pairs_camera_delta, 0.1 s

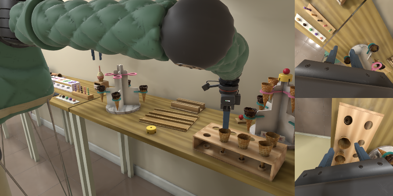R 308 92 888, 4 94 33, 31 -33 89, 65. L -352 -279 1586, 4 94 33, 99 1 -14, 39. Base. Camera 555, -4 -94 -33

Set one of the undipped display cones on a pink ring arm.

R: position x=+0 y=+15 z=+6 | L: position x=+0 y=+0 z=+0 | base forward=+0 left=+0 turn_left=+0.0
